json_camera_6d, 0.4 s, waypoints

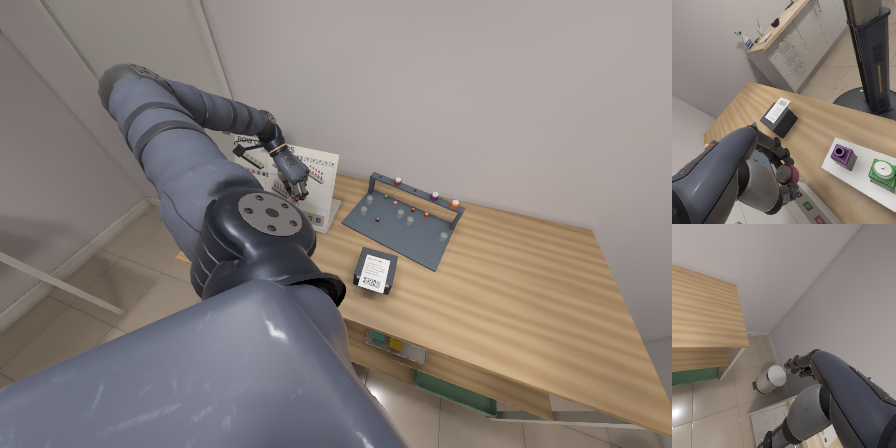R 468 378 -52, 0 63 77, 89 -36 29, 96, tips 15 -12 123, 21 106 124, 4 106 125, -13 107 122, -28 104 102. L -132 -91 737, 1 64 77, -74 -51 44, 20, tips 16 -28 124, 24 -62 126, 6 -63 125, -10 -43 56, -22 -41 51. Base. Head 63 51. Camera 724, 0 -63 -77
{"right": {"position": [0.468, 0.378, -0.052], "rotation": [-0.460, -0.688, 0.561, 0.888, -0.356, 0.291], "gripper": 0.096, "thumb": [0.015, -0.012, 0.123], "index": [0.021, 0.106, 0.124], "middle": [0.004, 0.106, 0.125], "ring": [-0.013, 0.107, 0.122], "little": [-0.028, 0.104, 0.102]}, "left": {"position": [-0.132, -0.091, 0.737], "rotation": [-0.670, 0.577, -0.466, -0.742, -0.510, 0.436], "gripper": 0.020, "thumb": [0.016, -0.028, 0.124], "index": [0.024, -0.062, 0.126], "middle": [0.006, -0.063, 0.125], "ring": [-0.010, -0.043, 0.056], "little": [-0.022, -0.041, 0.051]}, "base": [0.000, 0.000, 0.000], "head": [1.094, 0.886]}

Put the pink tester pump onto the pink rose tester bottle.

{"right": {"position": [0.469, 0.378, -0.052], "rotation": [-0.459, -0.688, 0.561, 0.888, -0.355, 0.291], "gripper": 0.096, "thumb": [0.015, -0.012, 0.123], "index": [0.021, 0.106, 0.124], "middle": [0.004, 0.106, 0.125], "ring": [-0.013, 0.107, 0.122], "little": [-0.028, 0.104, 0.102]}, "left": {"position": [-0.203, -0.075, 0.724], "rotation": [-0.106, 0.774, -0.625, -0.994, -0.072, 0.080], "gripper": 0.006, "thumb": [0.019, -0.051, 0.117], "index": [0.022, -0.050, 0.122], "middle": [0.006, -0.054, 0.121], "ring": [-0.010, -0.043, 0.055], "little": [-0.021, -0.041, 0.052]}, "base": [0.000, 0.000, 0.001], "head": [1.092, 0.885]}
